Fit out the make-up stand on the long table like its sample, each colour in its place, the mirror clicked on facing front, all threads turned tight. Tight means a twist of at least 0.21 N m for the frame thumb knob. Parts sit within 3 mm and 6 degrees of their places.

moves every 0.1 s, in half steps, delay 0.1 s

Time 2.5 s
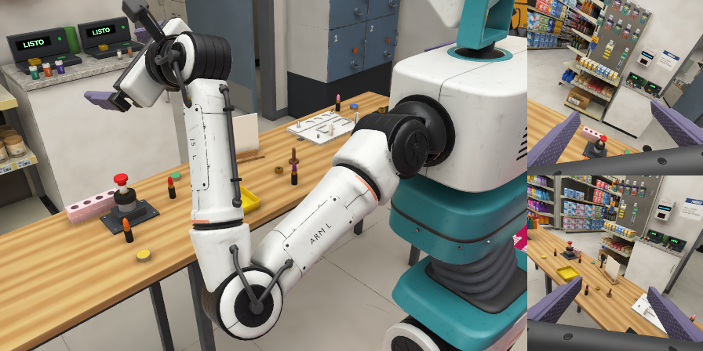C531 R608593545409530528526491596118e697629485 L436556432435522573553445564128e489606347

R505498597494538498497 L492518512520496472500
R509500594494538498500 L492518512520496472500
R514500591496538501497 L494518513520496472500
R518500586496538501500e510460530 L496518513520496472500
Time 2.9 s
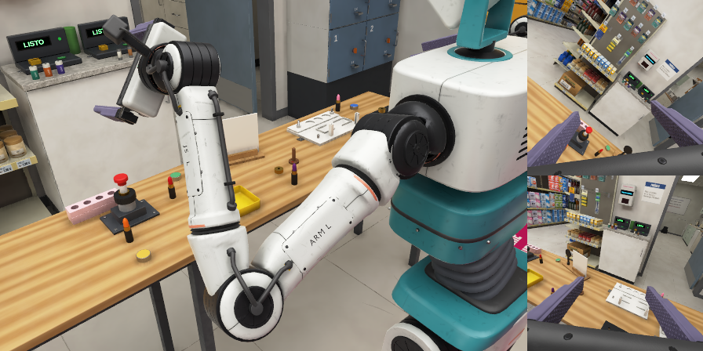C531 R608593569422534553555495583109e701621493 L434560435439524575535423554128e489607348

R523500583494538498497 L496518513518498472500
R526502578494538498500 L496518515518498472500
R529502574494538498497 L495518517518496472500e503500497
R533504569494538498500 L496518515518496472500e503500497
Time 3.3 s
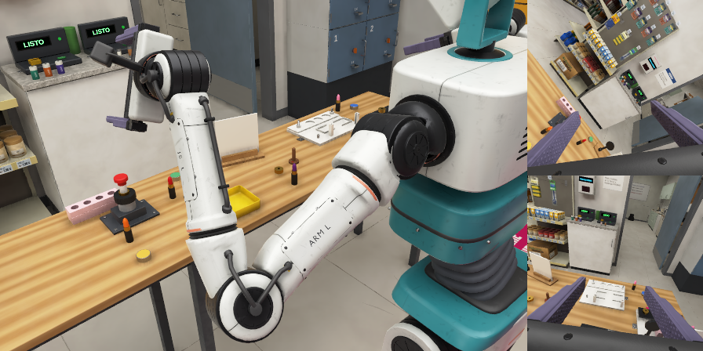C531 R613593585438537569574498568106e703612500 L433564438442526577518412543128e490609348

R536504566494538500497 L498518516518498472500
R537504560494538500500 L499518518519498470500
R539504554492536498497 L499518518519496470500
R541504548492536498500 L499518518516496471500
